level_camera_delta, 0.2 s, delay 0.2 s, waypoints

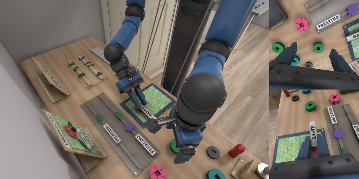R 39 491 366, 49 67 -56, -75 0 -66, 20. L 132 438 188, 0 100 0, -6 0 100, 94. Camera 556, 2 74 67, 100 -3 0

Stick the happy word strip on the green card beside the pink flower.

R525508568500500500496 L500500500
